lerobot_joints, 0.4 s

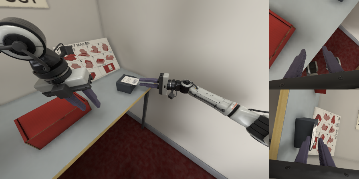R joints 49 49 -56 83 -39 33 11, 628 -129 87, 51 84 -15, 8 13 99, 24. L joints -42 141 56 117 -63 64 -114, 418 131 143, 17 -14 -98, 0 -99 14, 50. Torso joints 253. Base. Head -9 40. Camera 154 -13 432, 76 -11 -64, -15 -99 0
{"right_j1.pos": 49.0, "right_j2.pos": 49.2, "right_j3.pos": -55.5, "right_j4.pos": 83.4, "right_j5.pos": -38.9, "right_j6.pos": 32.6, "right_j7.pos": 10.6, "right_grip.pos": 19, "left_j1.pos": -41.6, "left_j2.pos": 141.5, "left_j3.pos": 56.5, "left_j4.pos": 117.3, "left_j5.pos": -62.8, "left_j6.pos": 64.1, "left_j7.pos": -114.1, "left_grip.pos": 39, "t1.pos": 253.2, "forward.pos": 0.0, "left.pos": 0.0, "turn_left.pos": 0.0, "pan.pos": -8.5, "tilt.pos": 40.1}

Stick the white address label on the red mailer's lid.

{"right_j1.pos": 51.4, "right_j2.pos": 44.1, "right_j3.pos": -57.3, "right_j4.pos": 78.9, "right_j5.pos": -40.6, "right_j6.pos": 32.2, "right_j7.pos": 10.9, "right_grip.pos": 19, "left_j1.pos": -41.6, "left_j2.pos": 141.5, "left_j3.pos": 56.5, "left_j4.pos": 117.3, "left_j5.pos": -62.8, "left_j6.pos": 64.1, "left_j7.pos": -114.1, "left_grip.pos": 39, "t1.pos": 253.3, "forward.pos": 0.2, "left.pos": 0.1, "turn_left.pos": 0.0, "pan.pos": -8.5, "tilt.pos": 40.1}
